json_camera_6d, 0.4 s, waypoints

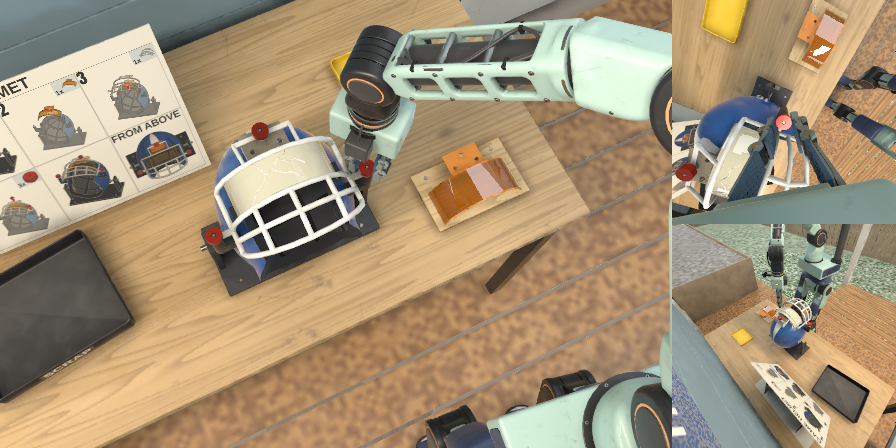R 46 -88 1054, 0 31 95, 91 40 -13, 25. Base. Camera 1976, 0 -31 -95
{"arm": {"position": [0.046, -0.088, 1.054], "rotation": [0.424, -0.862, 0.277, 0.906, 0.403, -0.132], "gripper": 0.025}, "base": [0.000, 0.000, 0.000]}

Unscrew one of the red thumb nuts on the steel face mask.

{"arm": {"position": [0.046, -0.088, 1.054], "rotation": [0.541, -0.799, 0.261, 0.841, 0.516, -0.163], "gripper": 0.040}, "base": [0.000, 0.000, 0.000]}
